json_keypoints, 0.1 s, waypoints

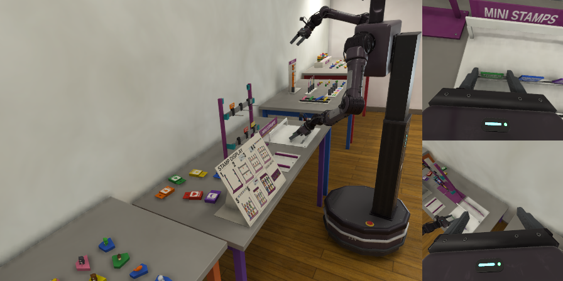R 629 -224 581, 51 54 -66, 75 -66 4, 110. L 437 196 28, 76 10 -64, 13 -99 0, 64. Base. Camera -366 1824 800, 64 -66 -39, -75 -65 -11
{"right": {"points": [567.0, -289.3, 661.0, 579.8, -180.9, 579.0, 677.2, -266.9, 583.7]}, "left": {"points": [345.7, 183.8, 104.3, 442.5, 154.0, 27.4, 431.7, 237.4, 27.6]}, "base": [0.0, 0.0, 0.000]}

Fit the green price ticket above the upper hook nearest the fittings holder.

{"right": {"points": [567.3, -288.5, 661.6, 579.5, -180.3, 579.4, 677.0, -266.1, 583.6]}, "left": {"points": [345.7, 183.8, 104.3, 441.4, 162.5, 27.4, 432.8, 229.0, 27.6]}, "base": [-0.2, -0.1, 0.000]}
